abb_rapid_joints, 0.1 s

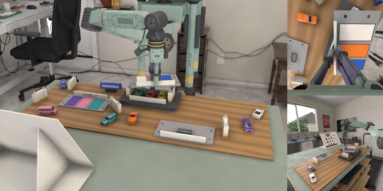R joints 58 110 -69 124 -62 95 141, 575 66 124, 0 0 -100, -94 -35 0, 6. Torso joints 619. Base. Camera 1725 356 646, -86 -26 -45, -28 96 -1
MoveAbsJ [57.8,110.1,-69.0,124.3,-61.5,94.5,140.8], vmax, fine, tool0;
g_MoveTo 6.4;
Set_torso [618.5];
Set_base [0.0,0.0,0.0];

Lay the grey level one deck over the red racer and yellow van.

MoveAbsJ [61.4,111.3,-70.2,123.6,-61.5,93.7,151.7], vmax, fine, tool0;
g_MoveTo 0.5;
Set_torso [619.4];
Set_base [-0.1,-0.1,0.0];
